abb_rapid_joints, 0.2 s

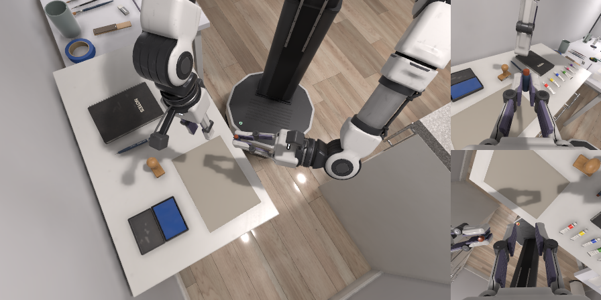R joints 125 0 75 15 -51 -3, 658 -204 246, 0 20 -98, -12 -97 -20, 30. L joints 104 -16 66 97 -73 -133, 646 -111 229, 1 -98 -22, -99 -4 14, 10. Torso joints 800. Camera 875 -103 753, -35 -6 -94, -29 96 5
T_ROB_R: MoveAbsJ [124.9,-0.2,75.3,15.2,-50.6,-3.0], vmax, fine, tool0;
T_ROB_R: g_MoveTo 29.5;
T_ROB_L: MoveAbsJ [103.8,-16.0,65.6,97.2,-73.2,-133.3], vmax, fine, tool0;
T_ROB_L: g_MoveTo 9.8;
Set_torso [800.3];

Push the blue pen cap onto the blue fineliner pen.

T_ROB_R: MoveAbsJ [121.4,5.3,75.9,7.9,-46.0,6.7], vmax, fine, tool0;
T_ROB_L: MoveAbsJ [102.6,-15.8,64.4,97.6,-74.3,-124.5], vmax, fine, tool0;
T_ROB_L: g_MoveTo 7.0;
